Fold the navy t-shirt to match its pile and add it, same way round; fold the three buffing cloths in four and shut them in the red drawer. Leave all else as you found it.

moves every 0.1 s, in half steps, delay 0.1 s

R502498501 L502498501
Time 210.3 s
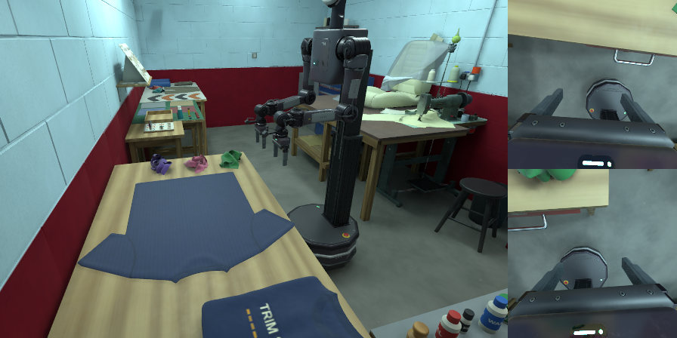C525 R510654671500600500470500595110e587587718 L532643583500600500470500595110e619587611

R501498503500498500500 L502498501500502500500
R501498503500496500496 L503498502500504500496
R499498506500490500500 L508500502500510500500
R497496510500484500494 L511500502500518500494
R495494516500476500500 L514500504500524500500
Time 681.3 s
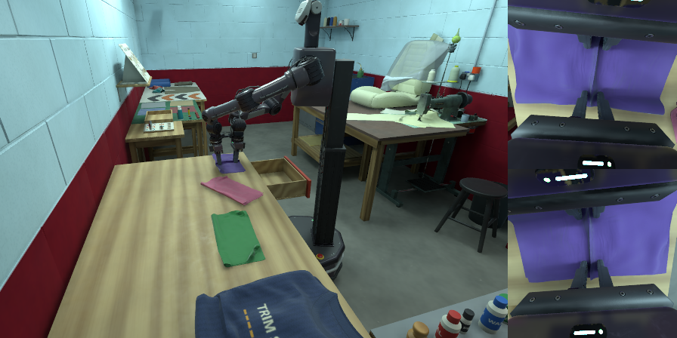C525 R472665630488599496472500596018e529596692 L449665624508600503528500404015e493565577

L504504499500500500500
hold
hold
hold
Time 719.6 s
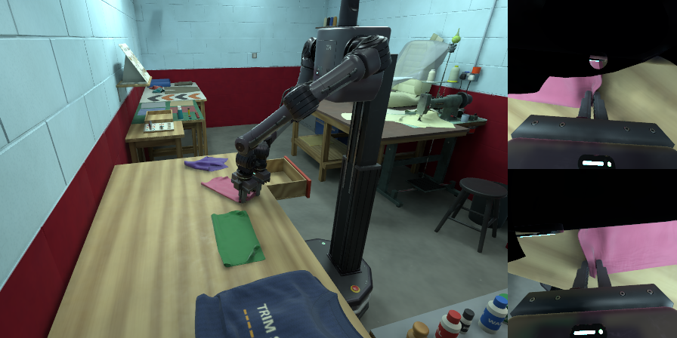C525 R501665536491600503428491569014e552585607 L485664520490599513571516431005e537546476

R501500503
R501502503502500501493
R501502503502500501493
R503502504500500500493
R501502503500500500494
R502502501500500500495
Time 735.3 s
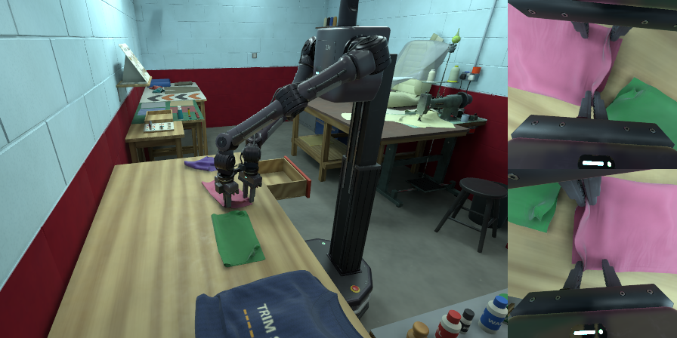C525 R492665524492600498438497578036e541579595 L471663508500600510562507422004e533548497

R497494496502500496500
R494494495504498497500
R492498494504498497500
R494500495502500496500
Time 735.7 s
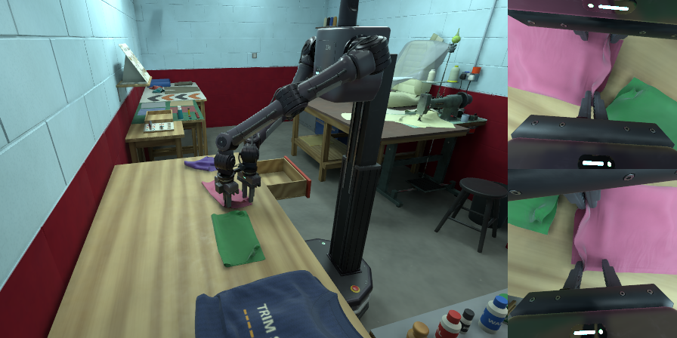C525 R491665523495600500437497578036e540577592 L471663507500600510563507422004e533548497

R495502496
R496502498
hold
hold
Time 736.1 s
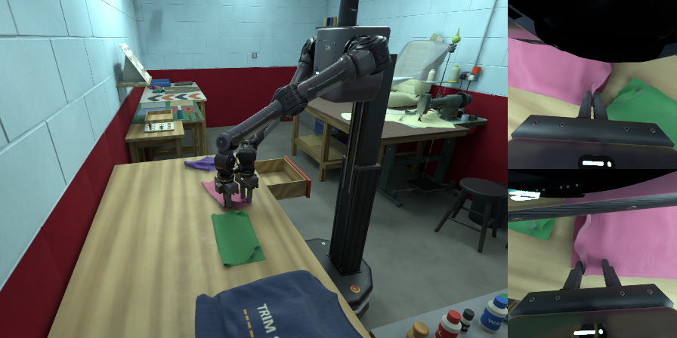C525 R490665522497600501437497578036e538575589 L471663507500600510562507422004e533548497

hold
R502500501
R502502501
hold
hold
R501504503
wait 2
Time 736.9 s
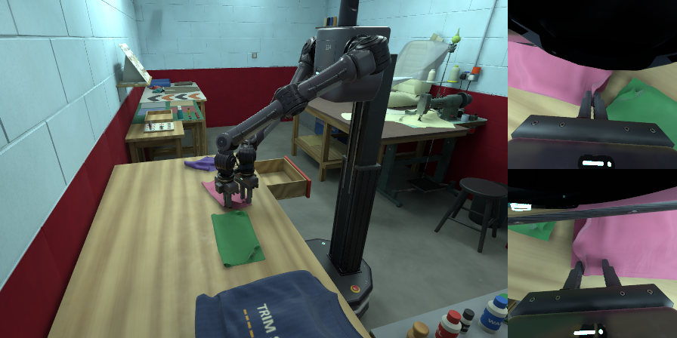C525 R490665522497600501437497578036e538575589 L471662508500600510563507422004e533548497

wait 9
R503504504502500501494
hold
hold
hold
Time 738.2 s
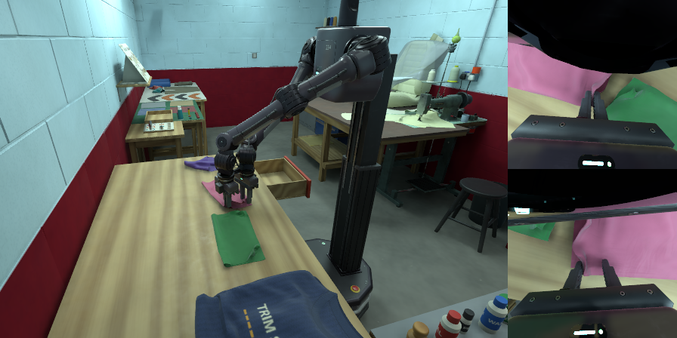C525 R490665522497600501437497578033e538575588 L471663508500600510563507422004e533548497

R503502504
hold
R502504505500502500495
R499504506
R498504508500500500495
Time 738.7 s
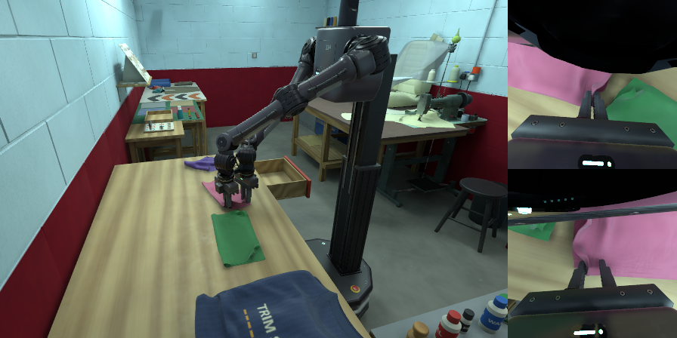C525 R490665522497600501437497578025e538575588 L471663507500600510563507422004e533548497

R498504508
R499504511500500500495
R499504511
R500506509
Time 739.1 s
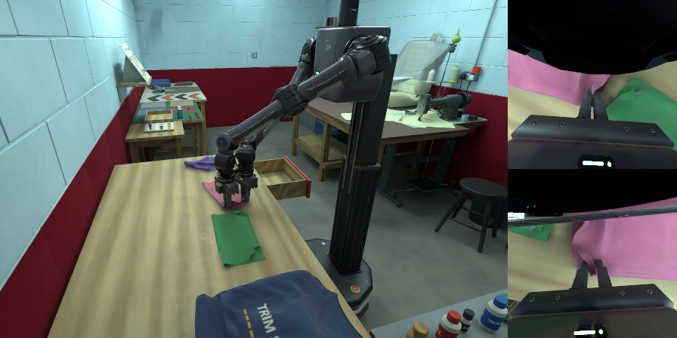C525 R489665522497600501437497578016e538575589 L471663507500600510563507422004e533548497

R499506511
R499504511
hold
hold
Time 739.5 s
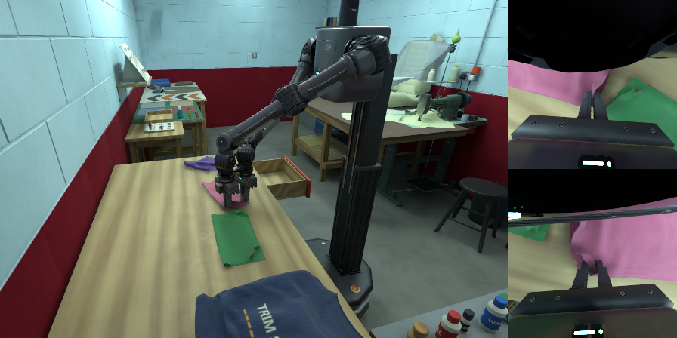C525 R488665523497600501437497578016e537575589 L471662507500600510563507422004e533548497

R500504509502500501484
R497504512
hold
hold
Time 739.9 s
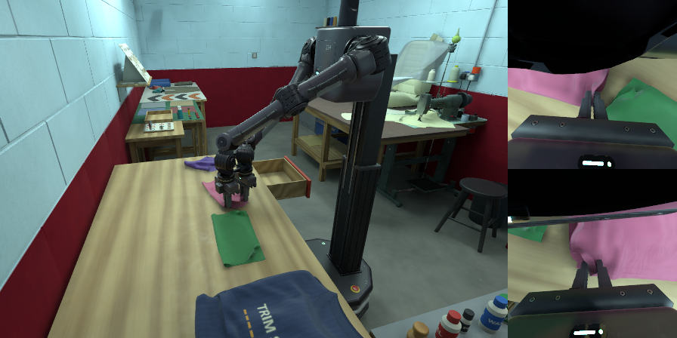C525 R487665524497600502437497578009e537575589 L471663507500600510562507422004e533548497

hold
hold
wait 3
R504500506 L505494503
R505494507497500501500 L505490504498500499500
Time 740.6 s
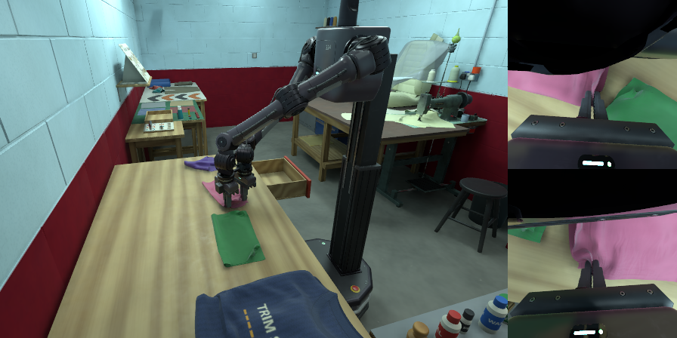C525 R487665524497600502437496578002e537575589 L471663508500600510562507422004e533548497

R504486506496498503500 L504484506498498499500
R503478508 L504480511498498499500
R503474508498498504500 L503478508499498497500
R503474508496498503500 L505478509499496497500
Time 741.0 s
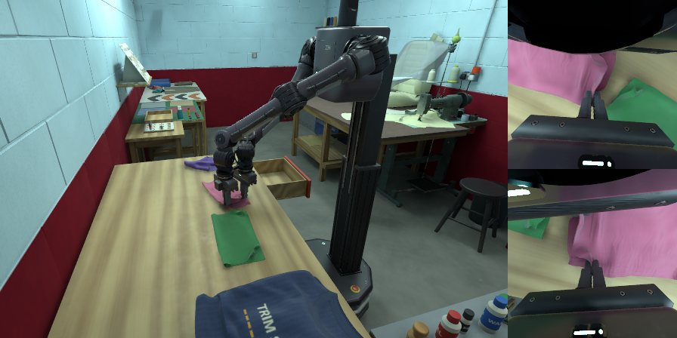C525 R488662525495600500436497577002e539577593 L470660509501600509563506423004e532547496

R501474507496498503500 L503478508496496498500
R502476505498498504500 L503480508
R502482505499498502500 L505484509499498497500
R503488504 L507490503
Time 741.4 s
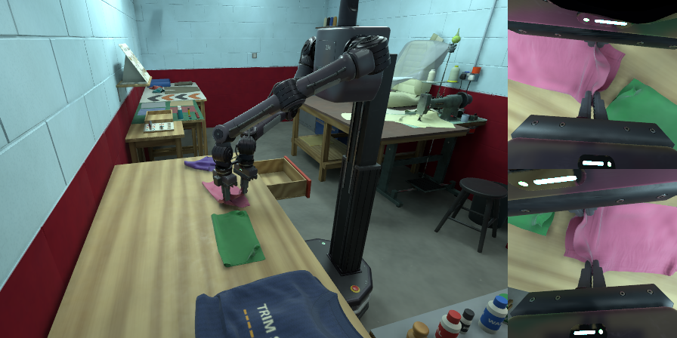C525 R488657527493600498435497576002e541579597 L469656511503600507565504424004e531544497

L507494503
R502496501
hold
L507496499
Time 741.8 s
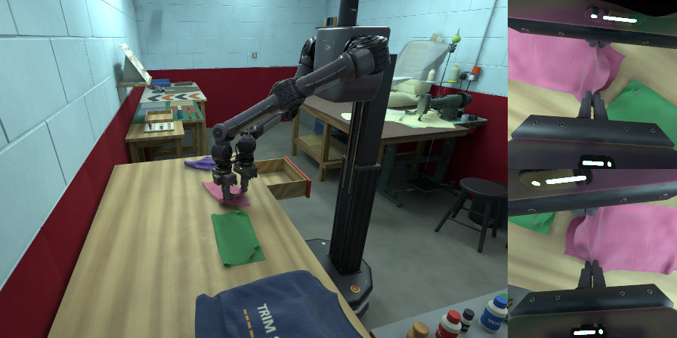C525 R488656527493600498435497576002e541580598 L469655511503600507566503425004e530544498

hold
hold
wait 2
L507496499
L509496500
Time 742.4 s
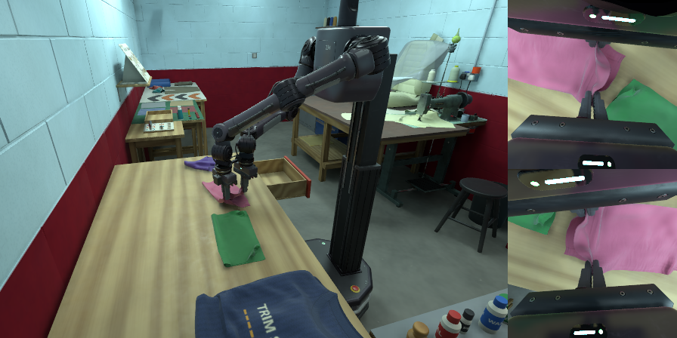C525 R488656527493600498435497576002e541580597 L470655511503600507566503425004e530544497

hold
hold
hold
L506496501499500502532
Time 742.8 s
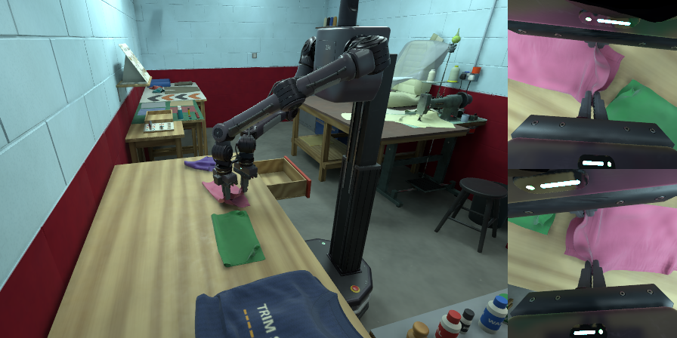C525 R488656527493600498435497576002e541579597 L470655511503600507566503425004e530544496

hold
hold
hold
hold
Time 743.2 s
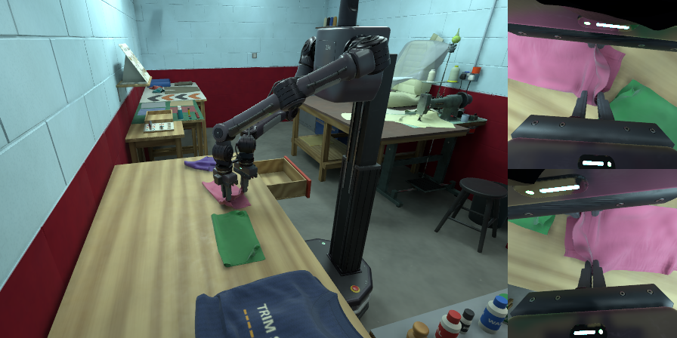C525 R488656527493600498435497576002e541579597 L470655511503600507566504425026e530543495

hold
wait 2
L506496501
R501498503 L507494499500496500500
R499498502498498499500 L507490495500492500500
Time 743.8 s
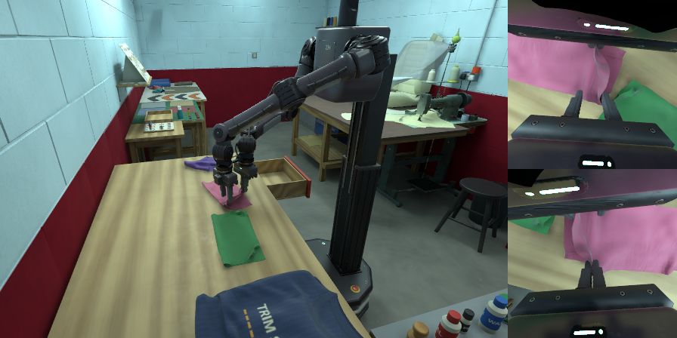C525 R488656527493600498435497576002e541579597 L470655511503600507566504425036e530543495

R496496503 L510486489498488499500
R494494504496500498500 L512482488499480497500
R490494506495500497500 L515478487497474496500
R489494508495500496500 L515478487496468498500
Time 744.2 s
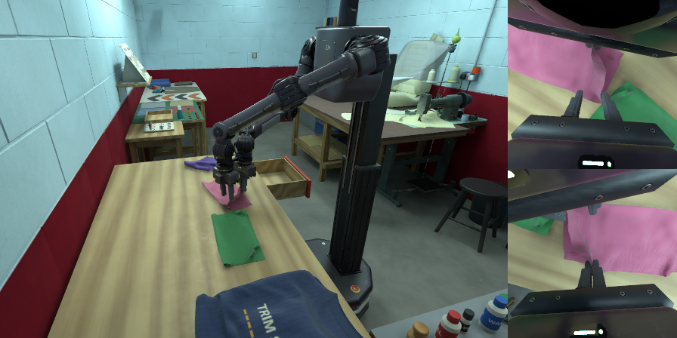C525 R486655527494600496434500576002e541579598 L471652509503600507575502434036e530541490

R487492509495500496500 L514486494498466499500
R488492507494498495500 L513494500498464499500
R488492507494498495500 L513498504500464500500
R488492507494500495500 L515498505500464500500
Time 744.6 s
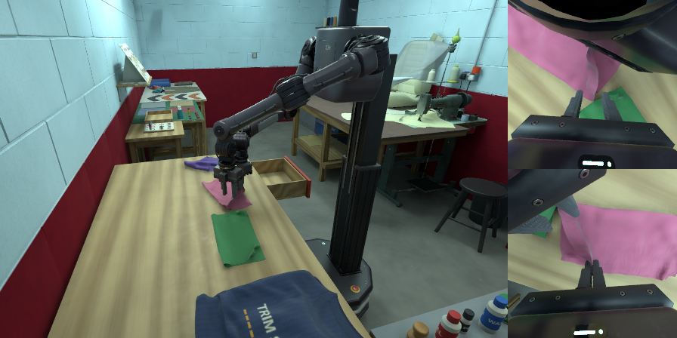C525 R483654529498600492434505575002e540579597 L473650508502600506590501456036e532540483

R487494509495500496500 L515500505500464500500
R487494509495498496500 L515500505500466500500
R486492511495500496500 L518500504500466500500
R486494511495500496500 L519502507500464500500
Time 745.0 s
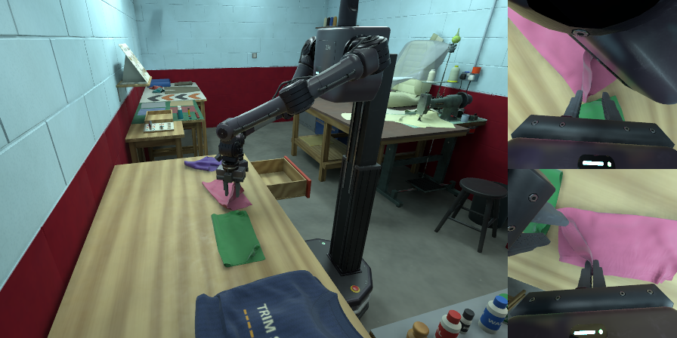C525 R479653530502599488434510574002e538578597 L476650508501600506598501481036e534542478

R487494509495500496500 L519504507500464500500
R487494509496500494500 L521504508500464500500
R487494509496500494500 L521506508500464500500
R489494510498500495500 L522508509500466500500
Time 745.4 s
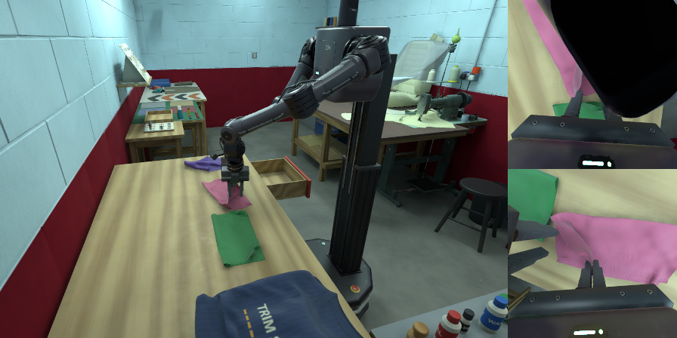C525 R476652532506599485435515574002e536576596 L480651510499600506600501509036e537545474

R489494510497500496500 L523510507500466500500
R487494509495498496500 L522510509500466500500
R491494509496498494500 L521510508500472500500
R493494505 L517508506500478500500
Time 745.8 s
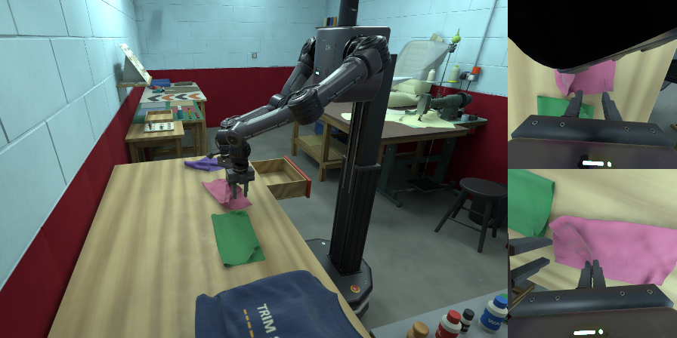C525 R473651534509598483435519573002e533574595 L484654511497600506594501535036e541549471

R497496505 L513506504500484500500
R497496505498500499500 L510504503500490500500
hold
hold
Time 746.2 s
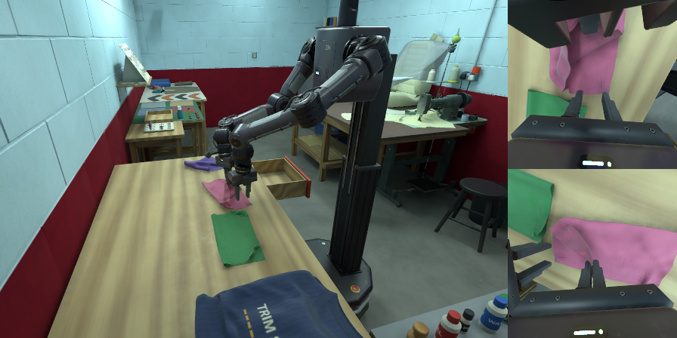C525 R471651535511598482435521573002e531572594 L487656512497600506590500544036e543551470

hold
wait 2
R506498501 L499498502
L497498501
hold
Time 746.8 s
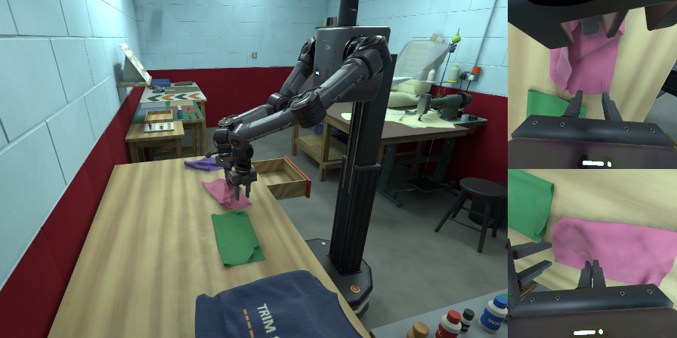C525 R472651535511598482435521573002e531572594 L486656512497600506590500544036e542551470

hold
L506508505498502499500e490498515
L509520509496502498500
L509528513496502498500
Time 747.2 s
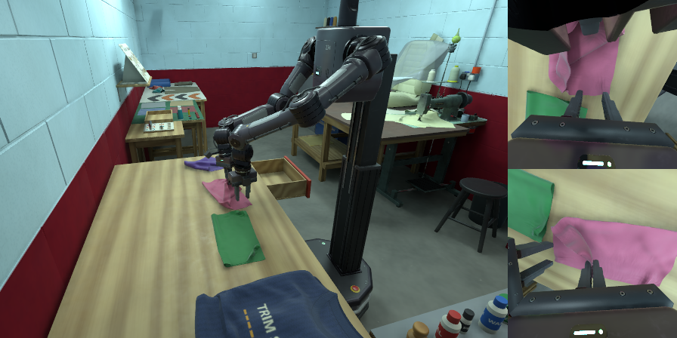C525 R472651535511598482435521573002e531572594 L486657512497600505590500543036e542550471

L511532514496504498500
L510528511496504498500
L509522509496502498500
L508512506
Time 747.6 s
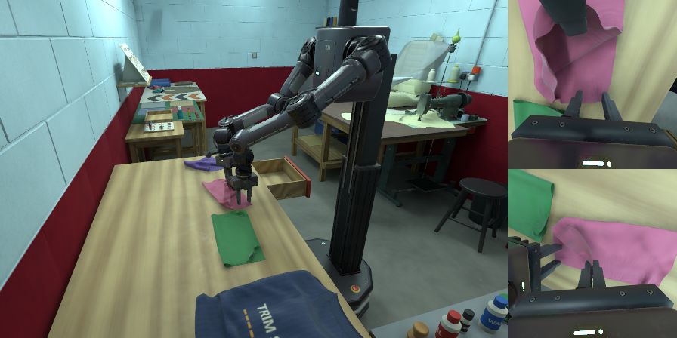C525 R472651535511598482435521573002e531572594 L488664515499600502591500541036e541553477

hold
hold
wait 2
L502500501
hold
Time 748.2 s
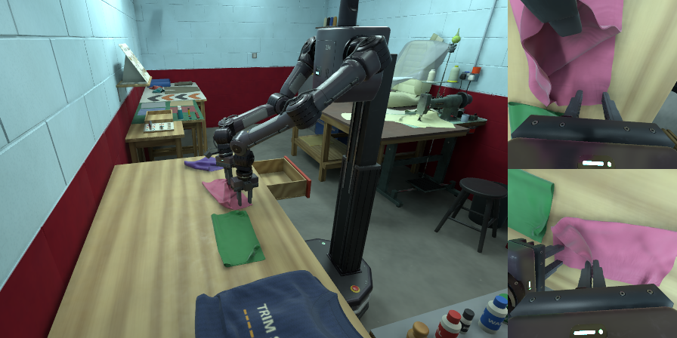C525 R472651535511598482435521573002e531572594 L489665515499600502591500541036e541554479

L502502501
L503504499
hold
hold
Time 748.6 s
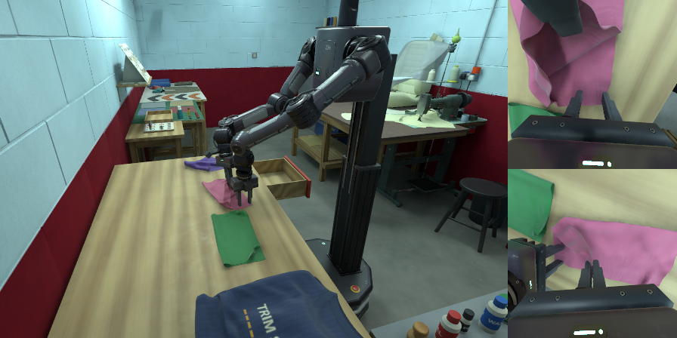C525 R472651535511598482435521573002e531572594 L488665515499600502591500541036e541554479

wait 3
L503504499500500500490
hold
L503502499
hold
L504502500500500500495
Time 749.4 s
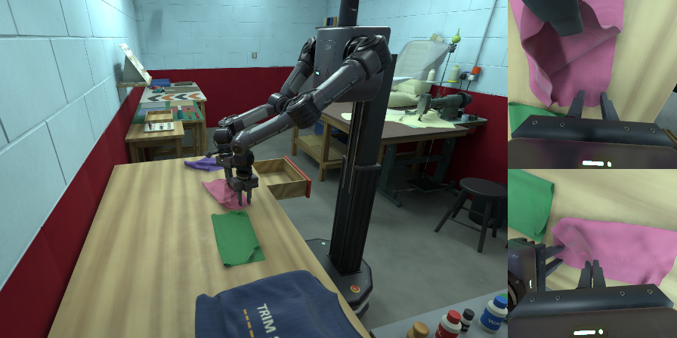C525 R472651535511598482435521573002e531572594 L488665515499600502591500541026e540554479

hold
L504504500500500500490
hold
L504502500500500500497
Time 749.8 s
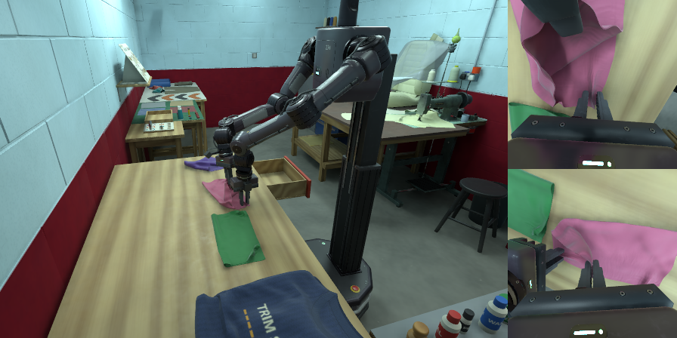C525 R472651535511598482435521573002e531572594 L488665515499600502591500541015e541554479

hold
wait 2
L504500502
L504500500500500500494
L504502500500500500494
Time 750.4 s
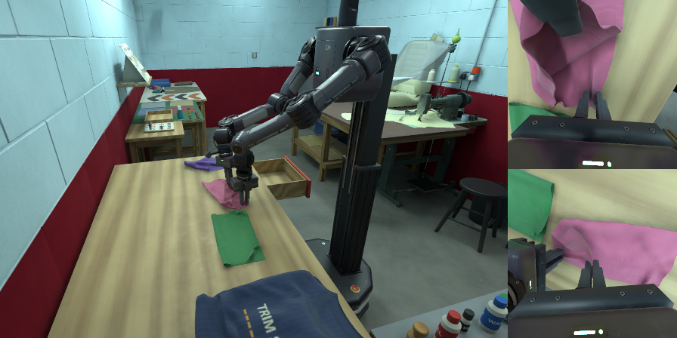C525 R472651535511598482435521573002e531572594 L488665515499600501591500541012e541554479

hold
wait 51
R505498503 L506498501500498500500
R508498502500498500500 L513494502500496500500
R513496500500496500500 L521488502502492501500
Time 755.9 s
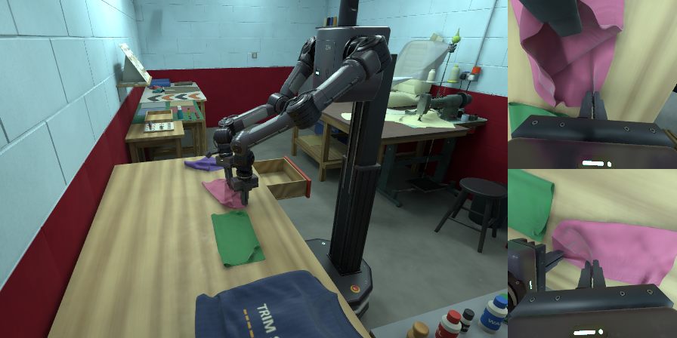C525 R472651535511598482435521573002e531573594 L489665515499600501591500541003e541554479

R521496499500492500500 L530484503502488501500
R527498500501488498500 L537486507502486501500
R530498501501488498500 L540488513502482501500
R530496503500488500500 L541494516503480499500
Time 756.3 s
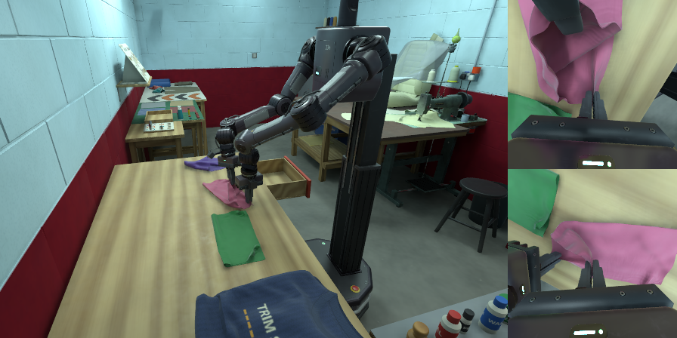C525 R475651535513598483431521569002e533574594 L494663516498600503587500549003e544555472

R529498505500486500500 L539498516502480501500
R528500507500486500500 L539500516500480500500
R528498507500486500500 L539498516500480500500
R530498508500486500500 L538498518502480501500
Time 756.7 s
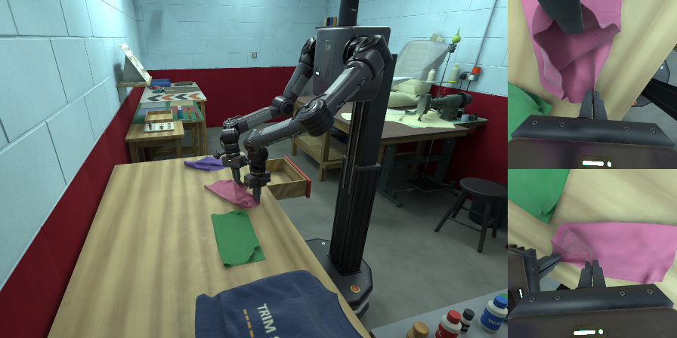C525 R481651535514598485424521562002e536576595 L502662519497600503579500562003e549557468

R530498508500486500500 L538500518502480501500
R533500509501486498500 L540502517502480501500
R534500508501486498500 L540500519502480501500
R536498508500486500500 L540500519500480500500e512510497
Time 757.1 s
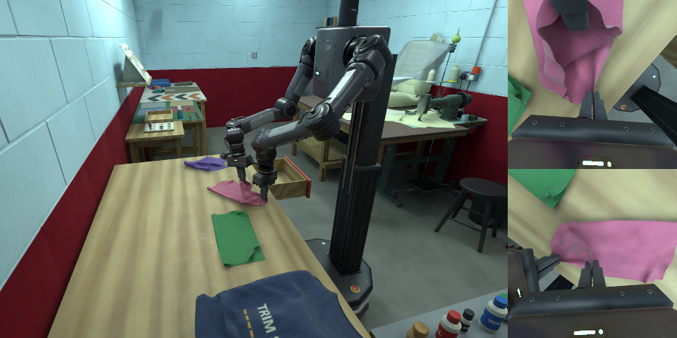C525 R488651537516598487418521554002e540578596 L511662523496600504568500573003e554560465

R535500510498486499500 L537502520499480502500e510508498
R531500510498490499500 L532502517499484502500
R525500508500492500500 L525502512500488500500
R518500504500494500500e515504496 L518502509502490501500
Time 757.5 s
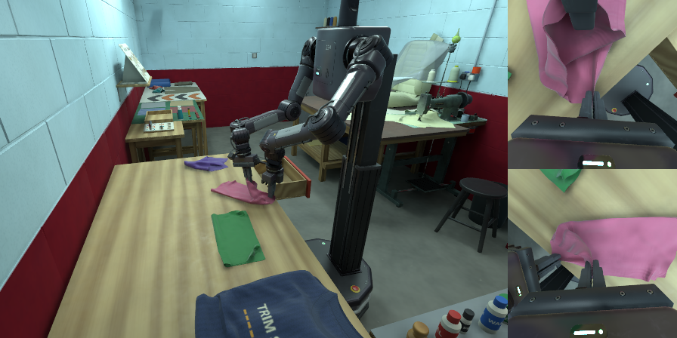C525 R494651538517598487414521546002e544581596 L518663527495600503557500582003e557562465

R510498503500496500500e513504495 L513500506
R508500502 L505500503500498500500
R504498502
hold
